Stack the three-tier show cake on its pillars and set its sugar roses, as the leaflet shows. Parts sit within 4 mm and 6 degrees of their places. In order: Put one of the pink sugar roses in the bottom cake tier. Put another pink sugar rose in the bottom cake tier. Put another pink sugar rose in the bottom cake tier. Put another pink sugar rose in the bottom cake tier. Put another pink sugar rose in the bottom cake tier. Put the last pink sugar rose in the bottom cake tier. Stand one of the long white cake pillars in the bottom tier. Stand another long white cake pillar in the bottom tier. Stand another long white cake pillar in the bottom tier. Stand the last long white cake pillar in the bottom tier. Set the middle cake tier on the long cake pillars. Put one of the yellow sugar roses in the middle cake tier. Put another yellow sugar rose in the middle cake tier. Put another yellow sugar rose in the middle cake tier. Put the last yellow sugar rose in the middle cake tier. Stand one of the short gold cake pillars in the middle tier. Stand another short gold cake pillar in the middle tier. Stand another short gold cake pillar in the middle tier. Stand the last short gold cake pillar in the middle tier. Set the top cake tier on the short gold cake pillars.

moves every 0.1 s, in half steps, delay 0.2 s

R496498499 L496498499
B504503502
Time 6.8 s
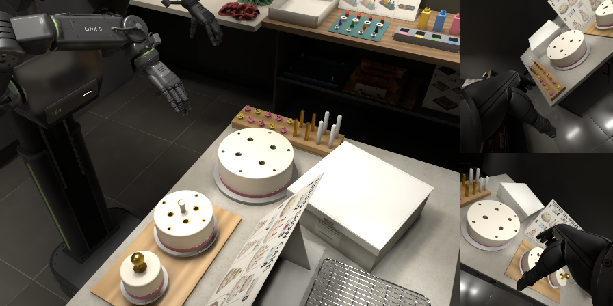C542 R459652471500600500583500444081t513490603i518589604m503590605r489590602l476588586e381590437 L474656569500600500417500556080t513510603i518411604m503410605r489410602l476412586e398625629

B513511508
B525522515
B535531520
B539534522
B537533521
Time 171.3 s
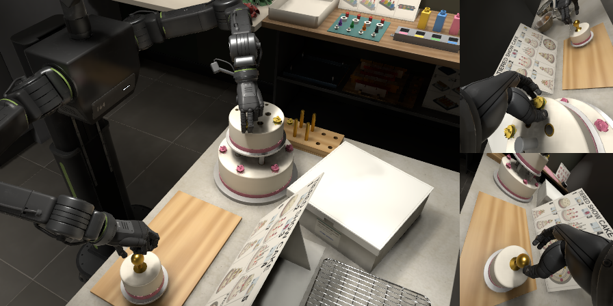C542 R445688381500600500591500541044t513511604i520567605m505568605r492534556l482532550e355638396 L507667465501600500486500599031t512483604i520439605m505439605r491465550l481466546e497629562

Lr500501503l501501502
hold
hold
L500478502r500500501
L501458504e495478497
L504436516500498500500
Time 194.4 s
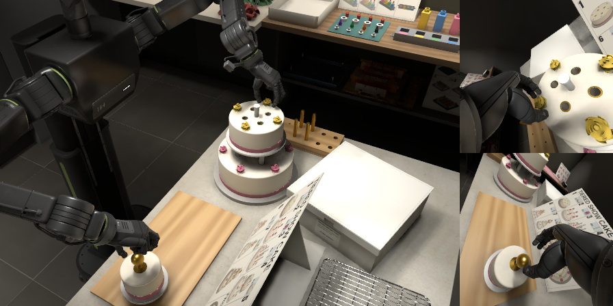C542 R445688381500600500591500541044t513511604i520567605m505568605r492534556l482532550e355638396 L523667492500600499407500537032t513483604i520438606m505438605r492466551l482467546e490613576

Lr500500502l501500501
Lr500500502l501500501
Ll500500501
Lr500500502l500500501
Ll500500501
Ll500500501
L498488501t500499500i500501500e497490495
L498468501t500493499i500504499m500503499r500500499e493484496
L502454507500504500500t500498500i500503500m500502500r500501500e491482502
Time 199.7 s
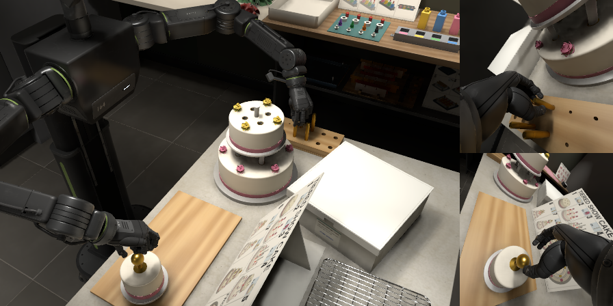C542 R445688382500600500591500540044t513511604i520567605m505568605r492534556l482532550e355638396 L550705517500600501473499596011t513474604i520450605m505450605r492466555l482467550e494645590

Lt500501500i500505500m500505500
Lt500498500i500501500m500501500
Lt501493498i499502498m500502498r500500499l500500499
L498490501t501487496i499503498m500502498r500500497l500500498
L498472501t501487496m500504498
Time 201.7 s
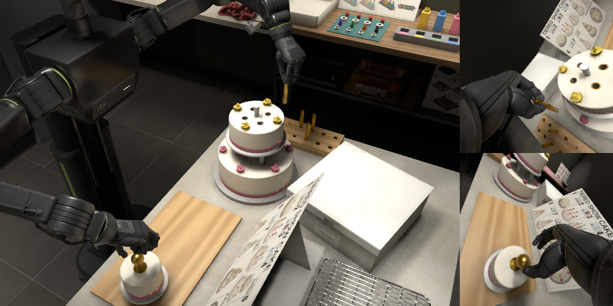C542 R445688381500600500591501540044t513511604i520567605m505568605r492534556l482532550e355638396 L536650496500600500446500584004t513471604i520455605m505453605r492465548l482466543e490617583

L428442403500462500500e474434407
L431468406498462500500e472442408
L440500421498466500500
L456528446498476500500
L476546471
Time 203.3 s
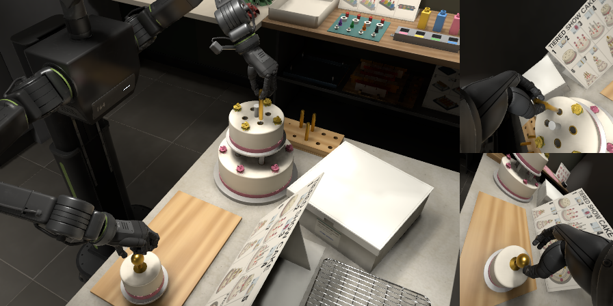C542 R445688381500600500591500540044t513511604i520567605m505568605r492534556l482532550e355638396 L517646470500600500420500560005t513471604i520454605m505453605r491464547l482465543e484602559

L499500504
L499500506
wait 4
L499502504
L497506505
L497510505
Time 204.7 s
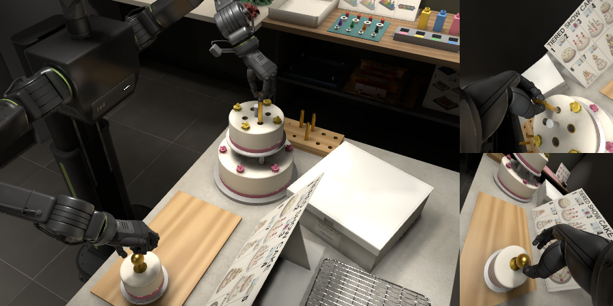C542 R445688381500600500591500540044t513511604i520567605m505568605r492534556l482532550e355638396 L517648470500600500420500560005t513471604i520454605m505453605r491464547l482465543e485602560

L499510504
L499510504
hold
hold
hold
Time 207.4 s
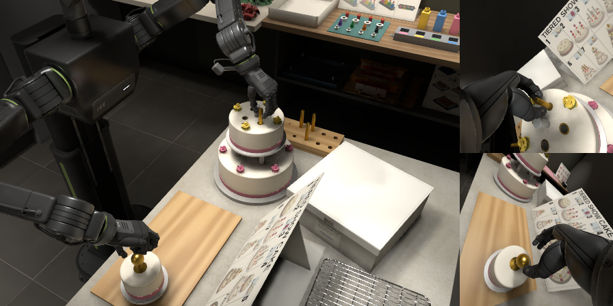C542 R445688381500600500591500540044t513511604i520567605m505568605r492534556l482532550e355638396 L518660470500600500420500560019t512477604i520445606m506445606r492466555l482467549e487606560

L499480504t500503500i500496500m500496500
L501462504
L507450512500502500500t500503500
L519456523500504500500
L542480546500508500500
L562510565500512500500e514528551
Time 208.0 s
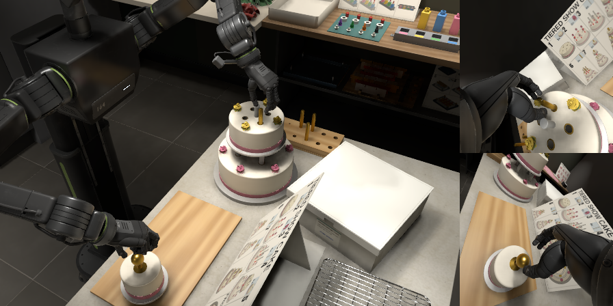C542 R445688381500600500591500540044t513511604i520567605m505568605r492534556l482532550e355638396 L518656471500600500420500560025t512479604i520441606m506441606r492466555l482467550e486605560

L578538582500514500500e520542561
L585556588500514500500e521552563
L585566590500514500500e522558559
L581572587500514500500e520562552
L580576584500514500500e517564546
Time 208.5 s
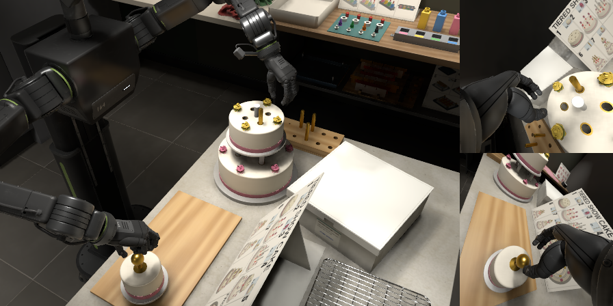C542 R445688381500600500591500541044t513511604i520567605m505568605r492534556l482532550e355638396 L533659485500600500426500567026t512480604i520441606m506441606r492466555l482467550e489611571

L578582582500514500500e515564537
L577586579500514500500
L573590576500514498500
L567596571500512498500
L557598562499510498500
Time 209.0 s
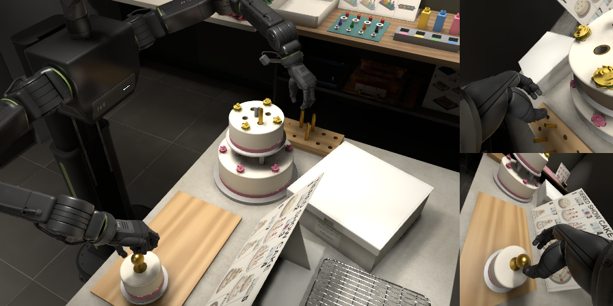C542 R445688381500600500591500540044t513511604i520567605m505568605r492534556l482532550e355638396 L550676501499600500434499575026t512480604i520441606m506441606r492466555l482467550e493624581

L537588542
L518572525
L506544510e504516493
hold
hold
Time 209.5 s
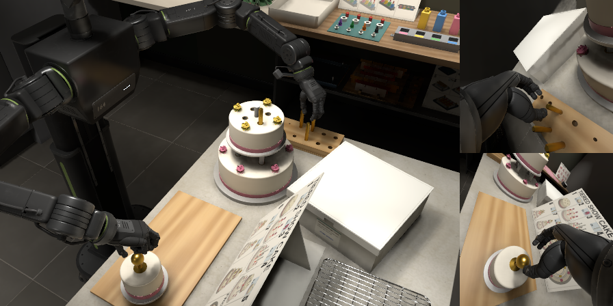C542 R445688382500600500591500540044t513511604i520567605m505568605r492534556l482532550e355638396 L560695511500600500438500579026t512480604i520441606m506441606r492466555l482467550e495636583

L498498501500500500500
hold
hold
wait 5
L496510501
L495522503
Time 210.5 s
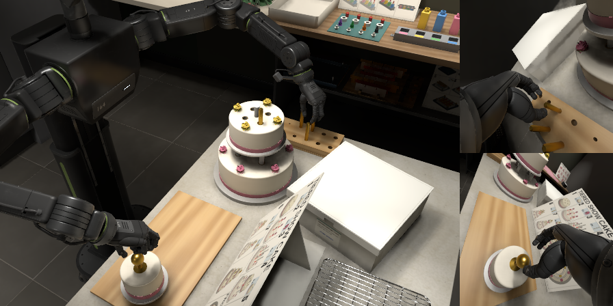C542 R445688381500600500591500540044t513511604i520567605m505568605r492534556l482532550e355638396 L560696511500600500438500579026t512480604i520441606m506441606r492466555l482467550e495637583

L495534503
L497536503t500497500i500504500m500504500
L498536501t500494500i500506500m500506500
L498530501i500506500m500506500
L498520501t500496500i500506500m500506500
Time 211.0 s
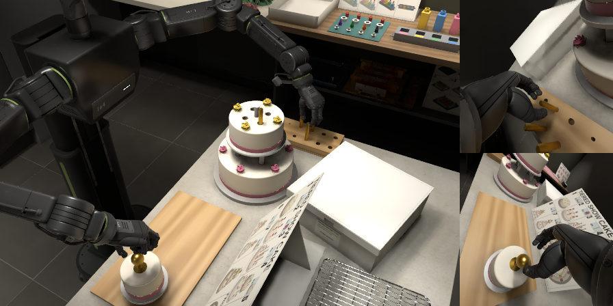C542 R445688381500600500591500540044t513511604i520567605m505568605r492534556l482532550e355638396 L559700511500600500438500579026t512480604i520441606m506441606r492466555l482467550e496639583

L498510501t500496500i500506500m500506500
Lt500496500i500506500m500506500
Lt500496500i499507499m500506499
Li499507499
Lt500496499i499502499m499502499
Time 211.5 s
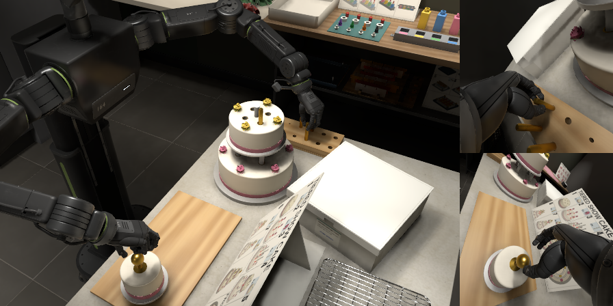C542 R445688381500600500591500540044t513511604i520567605m505568605r492534556l482532550e355638396 L559705511500600500438500579008t513472605i520451606m506451606r492466555l482467550e496641582

Lt501490497i499502499m499503498r500500498l500500499
Ll500500498
Li499503499m500504498r500500497l501500498
Li499505498m500505498l501500498
L498488501r500500498l501500498
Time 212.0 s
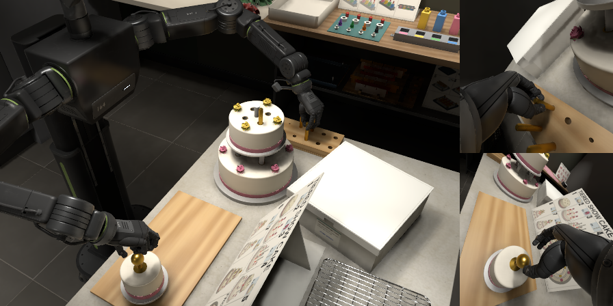C542 R445688381500600500591500540044t513511604i520567605m505568605r492534556l482532550e355638396 L559705511500600500438500579005t513471604i520453606m505453605r492466554l482467549e496641582

L498468501r500500498
L498444501
L498426501t500491497r500500498l500500498
L492408500e495460503
L487386495500502500500e491450504
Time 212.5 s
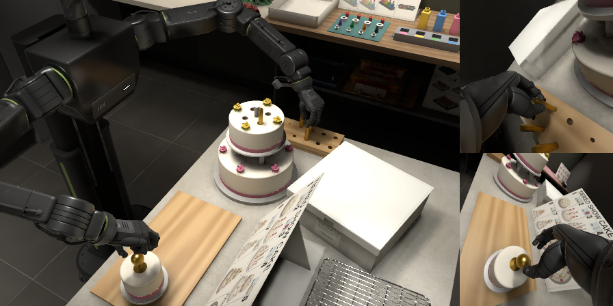C542 R445688381500600500591500541044t513511604i520567605m505568605r492534556l482532550e355638396 L559703511500600500438500579005t513471604i520454605m505453605r492466551l483467546e496639583

L478370488500504500500r500499498l500499499e492444498
L468364481502506500500t500490497m500505498e488444497
L455366474502506500500t500489496i499506498m500506497l500499499e487442495
L445370465500508500500t501488496r500499499l500499499e488444491
L434376459500510500500e487446486
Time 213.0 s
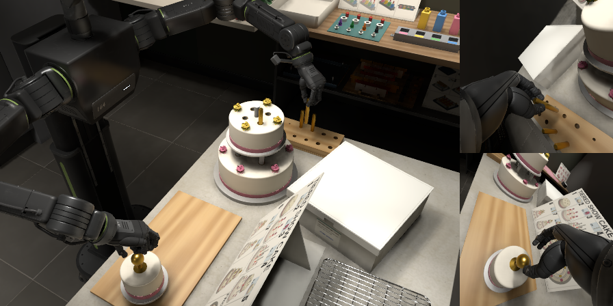C542 R445688381500600500591500540044t513511604i520567605m505568605r492534556l482532550e355638396 L556678509500600500439500579004t512471604i520454605m505453605r492466548l482466544e493629584

L425384452500512502500e486448482
L416394448500512502500r500499499
L409402442500512500500
L402412438500514500500
L397422435500516500500
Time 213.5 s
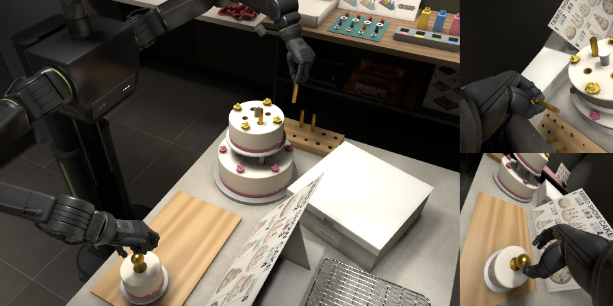C542 R445688381500600500591500541044t513511604i520567605m505568605r492534556l482532550e355638396 L543653500500600500445500584004t513471604i520454605m506453605r492465547l482465543e490617583

L392438431500516502500e487456462
L386454428500518502500e486456459
L390482429500516502500
L400512438500516500500
L425540454
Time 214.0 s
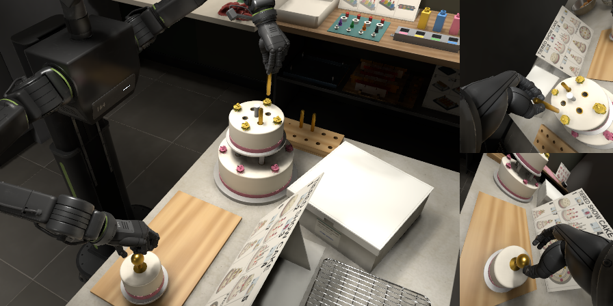C542 R445688381500600500591500541044t513511604i520567605m505568605r492534556l482532550e355638396 L521637486500600500454500589004t513471604i520454605m506453605r492464547l482465543e487608577

L455556474
L480550491500504502500
L494530500
hold
hold
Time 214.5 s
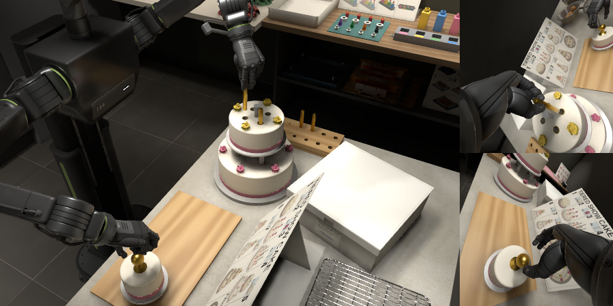C542 R445688381500600500591500540044t513511604i520567605m505568605r492534556l482532550e355638396 L507644476501600500461500592004t513471604i520454605m506453605r492464547l482465543e487607572

L497500503
hold
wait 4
L500500502
L502504500
L504508501
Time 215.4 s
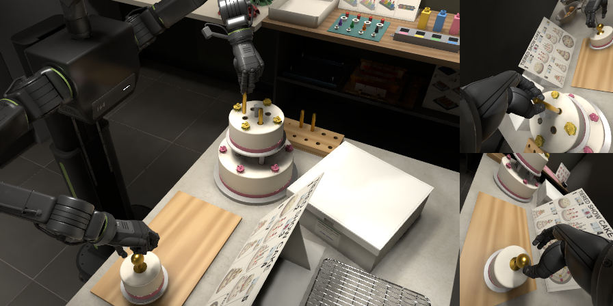C542 R445688381500600500591500540044t513511604i520567605m505568605r492534556l482532550e355638396 L507646476500600500462500592004t513470604i520454605m506453605r492464547l482465543e488608572

L504512501
L502514500
L500514502
L499514504
L499512504
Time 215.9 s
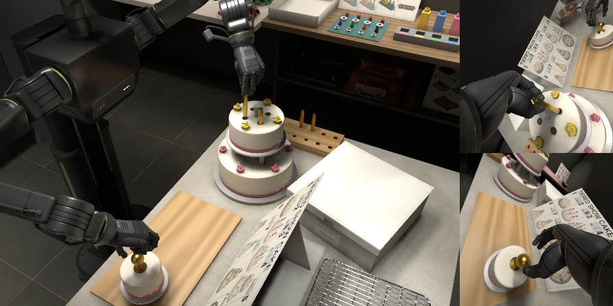C542 R445688381500600500591500540044t513511604i520567605m505568605r492534556l482532550e355638396 L507647476500600500462500592004t513471604i520454605m506453605r492464547l482465543e488608572

L499512504e500500498
L499512504
L499510504
hold
hold
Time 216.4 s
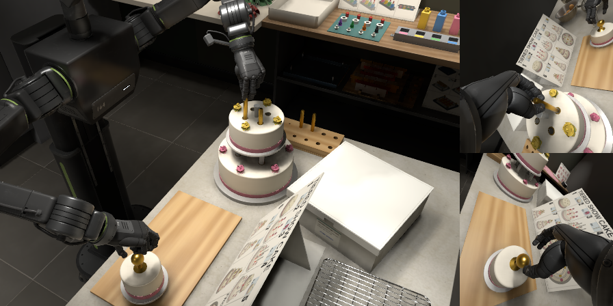C542 R445688381500600500591500540044t513511604i520567605m505568605r492534556l482532550e355638396 L508650476500600500462500592004t513470604i520454605m506453605r492464547l482465543e488609572

hold
hold
L497510503
L499524506
L499534506
L499538506
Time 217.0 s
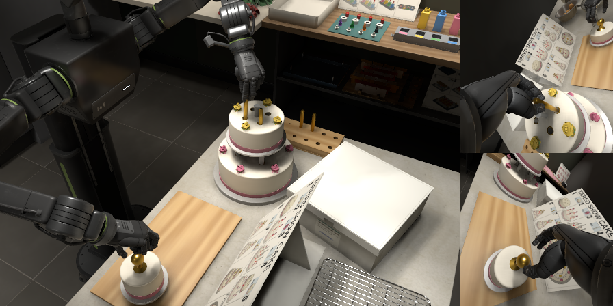C542 R445688381500600500591500540044t513511604i520567605m505568605r492534556l482532550e355638396 L508652476500600500462500592004t513470604i520454605m506453605r492464547l482465543e488609572

L499536504
L499532504t500491497i499504499m499505498
L499520504t500497499i500501499m500502499
Lt500501500i500499500m500499500
Lt500501500i500499500m500499500
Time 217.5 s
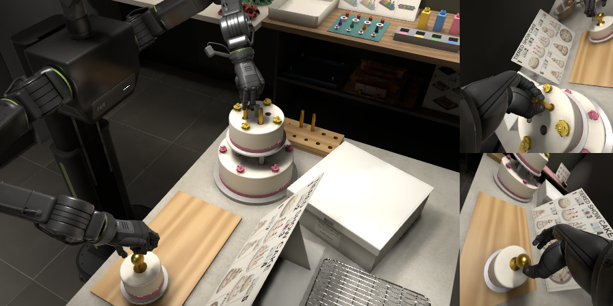C542 R445688381500600500591500541044t513511604i520567605m505568605r492534556l482532550e355638396 L508659476500600500462500592004t512471604i520454606m506453605r492464547l482465543e490612573

Lt500502500i500498500m500498500
Lt500502500i500498500m500498500
Lt500505500i500492500m500492500r500501501l500500501
Lm500494500r500502503l500501503
Lt500502500i499495500r500501505
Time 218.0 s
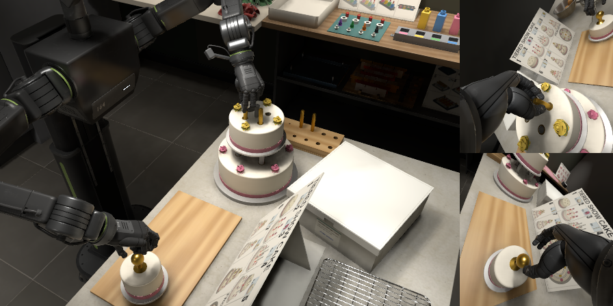C542 R445688381500600500591500540044t513511604i520567605m505568605r492534556l482532550e355638396 L508660476500600500462500592009t512473604i521452605m506451606r492464547l482465543e490612573

Lr500501504l501502504
Ll500500503
Lr500500502
Lr500500502l500500501
Ll501501502
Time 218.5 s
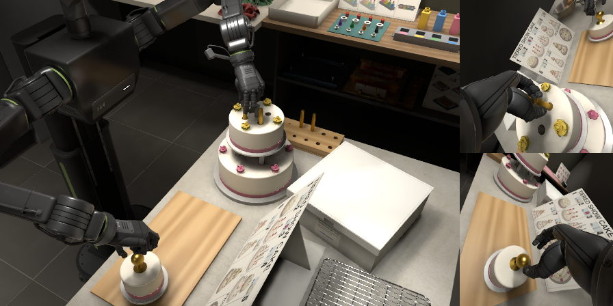C542 R445688381500600500591500540044t513511604i520567605m505568605r492534556l482532550e355638396 L508660476500600500462500592019t512477604i520445606m506445606r492466552l482467548e490612573

Lr500500502
Ll500500501
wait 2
L497480503t500503500i500496500m500496500
L499460504e492484498
L509450513t500503500i500497500
L525456525500498500500
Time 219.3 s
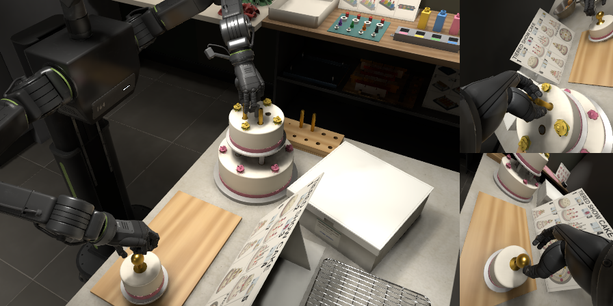C542 R445688381500600500591500540044t513511604i520567605m505568605r492534556l482532550e355638396 L508659476500600500462500592022t512478604i520443606m506443606r492466555l482467550e490612573

L552480546500496500500
L576504565500494500500
L595528580500492500500e507538547
L600544585500492500500e507542545
L600552585500492498500e506542541
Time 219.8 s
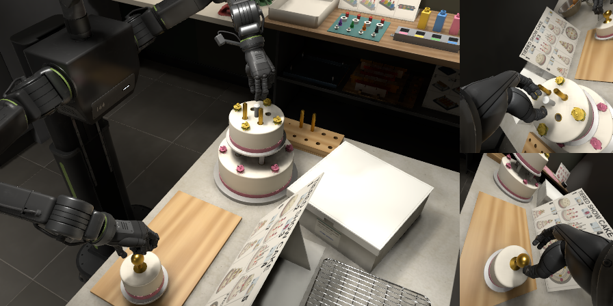C542 R445688381500600500591500540044t513511604i520567605m505568605r492534556l482532550e355638396 L517654483500600500459500591026t512480604i520441606m506441606r492466555l482467550e489612577

L598556585500492498500e508546535
L599560583e510550527
L597564582500494500500e509548521
L595570582500492500500e508548517
L593572581500492498500e510546509
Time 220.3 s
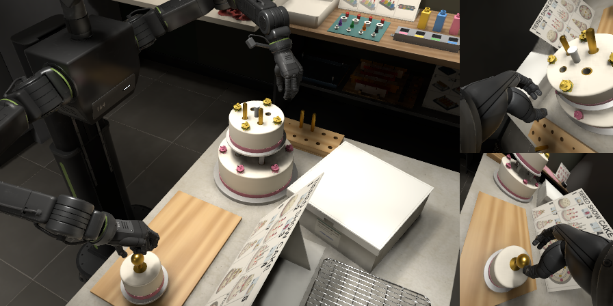C542 R445688381500600500591500540044t513511604i520567605m505568605r492534556l482532550e355638396 L538665501500600500455500589026t512480604i520441606m506441606r492466555l482467550e491622586

L591576579500492498500e513548499
L588580576500494498500e512550493
L582586568500494498500
L570588559499494498500
L547582541
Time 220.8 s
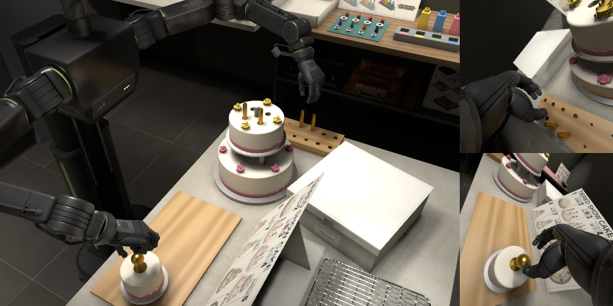C542 R445688382500600500591500540044t513511604i520567605m505568605r492534556l482532550e355638396 L556679515499600500451500587026t512480604i520441606m506441606r492466555l482467550e493632588

L525568523
L508542508
hold
hold
hold
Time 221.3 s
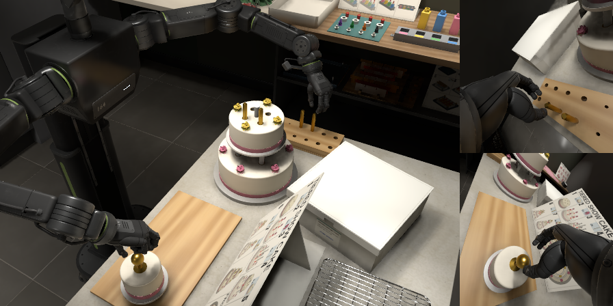C542 R445688382500600500591500540044t513511604i520567605m505568605r492534556l482532550e355638396 L567696523500600500449500586026t512480604i520441606m506441606r492466555l482467550e495641585

hold
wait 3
L496498499
hold
hold
hold
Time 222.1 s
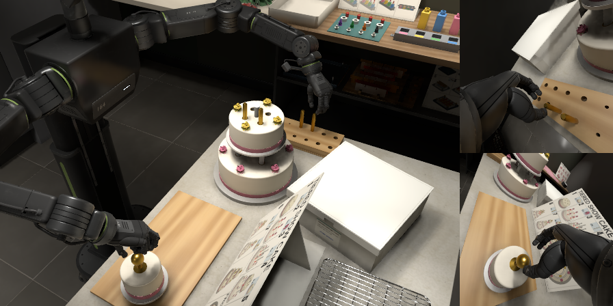C542 R445688382500600500591500541044t513511604i520567605m505568605r492534556l482532550e355638396 L567696523500600500449501586026t512480604i520441606m506441606r492466555l482467550e495642585

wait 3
L497510505
L496522507
L496532507
L497536503t500497500i500504500m500504500
L498534501t500495500i500506500m500506500
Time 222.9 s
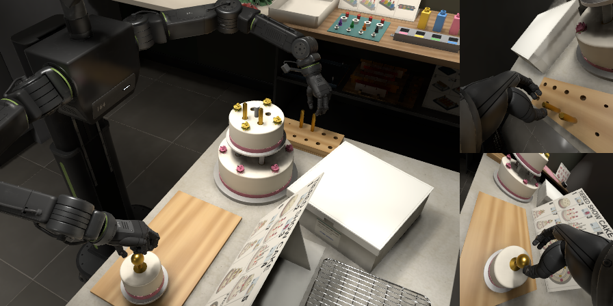C542 R445688381500600500591500540044t513511604i520567605m505568605r492534556l482532550e355638396 L566698523500600500449501586026t512480604i520441606m506441606r492466555l482467550e495642585

L498530501t500495500i500506500m500506500
L498520501t500496500i500506499m500506499
Lt500496500i500506499m500506499
L498504501t500496500i500505500m500506500
Lt500496500i500504500m499505500
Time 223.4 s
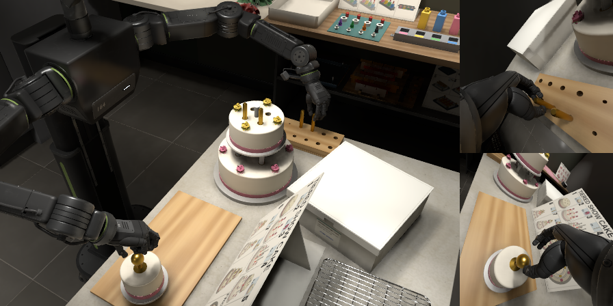C542 R445688381500600500591500540044t513511604i520567605m505568605r492534556l482532550e355638396 L566705524500600500449500586014t512475604i520448605m506448606r492466555l482467550e495646585

Lt500496500i500504500m499505500
Lt500499500i500503500m500501500
Lt501494498i499502499m500502498
Lt501490496i499503498m500504497r500500498l500500498
Lt501487496i499504498m500506497l501500498
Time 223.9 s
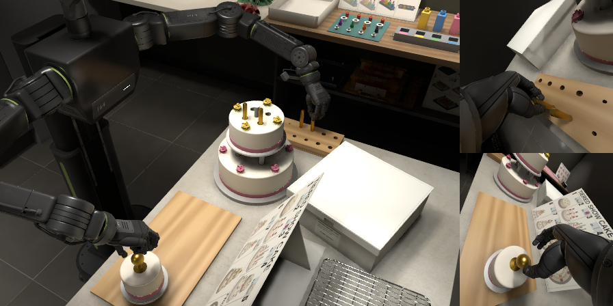C542 R445688381500600500591500540044t513511604i520567605m505568605r492534556l482532550e355638396 L566705523500600500449501586006t512472605i520454606m505453606r492466555l482467550e495646585

Li499505498r500500497
Re504500499 L498488501l501500498e501488494
L498468501i499506498r500500498
L498446501m499507497r500500498l500500498
L496430501
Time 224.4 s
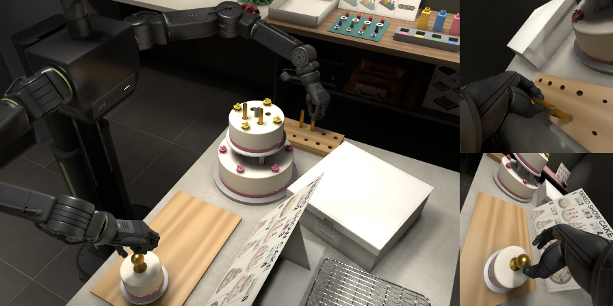C542 R445688382500600500591501541044t513511604i520567605m505568605r492534556l482532550e355638396 L566704523500600500449501586004t513470604i520453605m506453605r492466552l483467547e495646585

L489414495502496500500r500500498l500500498
L476396488502492500500
L462382478500484500500r499500498l500500498e485434517
L448378468500480500500e482426516
L438380460500476500500
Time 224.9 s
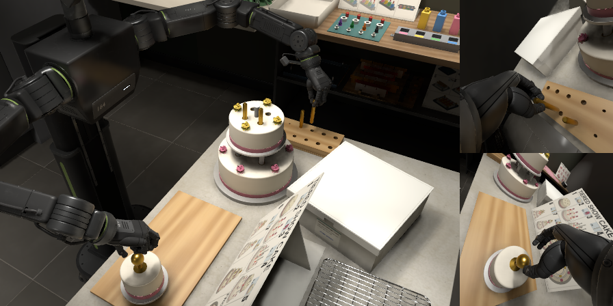C542 R445688382500600500591501540044t513511604i520567605m505568605r492534556l482532550e355638396 L564688522500600500446500584004t513470604i520454605m505454605r492466549l482467545e494638587

L429386453500472502500r500499499l500499499
L424392450500468502500
L419396446500466502500
L415402443500466500500e479428478
L412406441500464500500e477424467
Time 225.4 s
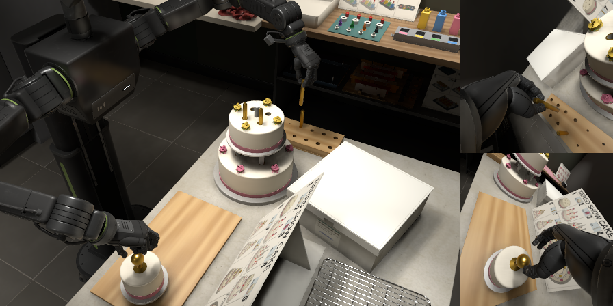C542 R445688382500600500591500541044t513511604i520567605m505568605r492534556l482532550e355638396 L551664513500600500431500572004t513470604i520454605m505454605r492466548l482466543e490623590

L407412437500462500500
L403418434500460502500
L399428433500458502500
L398438431500458502500e467422426
L403460434502460500500e456418421
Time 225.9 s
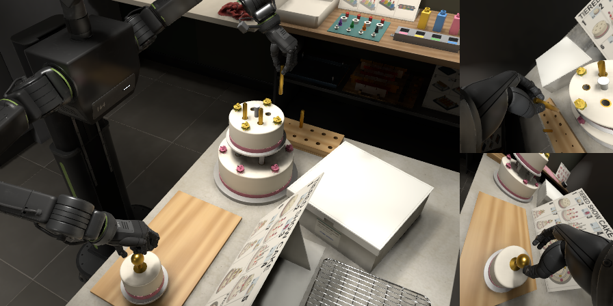C542 R445688381500600500591500541044t513511604i520567605m505568605r492534556l482532550e355638396 L532645500500600500414500551004t513470604i520454605m505454605r492465548l482466543e485608584

L413488443500464500500e458432423
L436518459500474500500e474460442
L462540478500484502500e493488463
L485542494
L495530503
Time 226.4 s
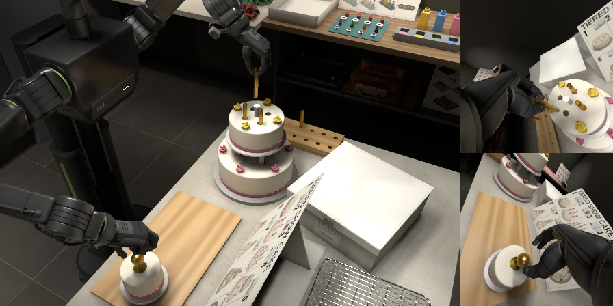C542 R444688381500600500591500540044t513511604i520567605m505568605r492534556l482532550e355638396 L514641487500600500404500527004t513470604i520454605m505454605r492465548l482466543e477593570

L499512504
hold
hold
hold
hold
